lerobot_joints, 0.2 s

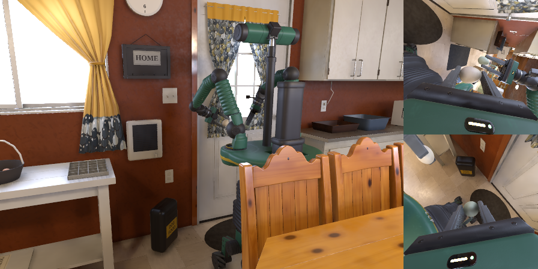R joints 38 -13 36 126 35 59 96, 379 -83 991, 17 37 -91, 91 -42 0, 39. L joints 63 14 44 124 49 78 -43, 371 99 1006, 0 -88 -47, 1 -47 88, 54. Torso joints 522. Base. Camera -1254 975 1307, 90 -39 -20, -39 -92 0
{"right_j1.pos": 37.6, "right_j2.pos": -12.9, "right_j3.pos": 35.8, "right_j4.pos": 126.2, "right_j5.pos": 35.1, "right_j6.pos": 59.2, "right_j7.pos": 96.2, "right_grip.pos": 36, "left_j1.pos": 63.0, "left_j2.pos": 13.8, "left_j3.pos": 44.1, "left_j4.pos": 124.2, "left_j5.pos": 49.3, "left_j6.pos": 78.1, "left_j7.pos": -42.9, "left_grip.pos": 49, "t1.pos": 522.3, "forward.pos": 0.0, "left.pos": 0.0, "turn_left.pos": 0.0}

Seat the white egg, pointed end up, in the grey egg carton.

{"right_j1.pos": 37.7, "right_j2.pos": -12.9, "right_j3.pos": 35.6, "right_j4.pos": 126.2, "right_j5.pos": 35.2, "right_j6.pos": 59.3, "right_j7.pos": 96.0, "right_grip.pos": 33, "left_j1.pos": 63.0, "left_j2.pos": 13.6, "left_j3.pos": 44.2, "left_j4.pos": 124.3, "left_j5.pos": 49.4, "left_j6.pos": 78.1, "left_j7.pos": -42.9, "left_grip.pos": 46, "t1.pos": 522.3, "forward.pos": -0.1, "left.pos": 7.9, "turn_left.pos": 0.0}
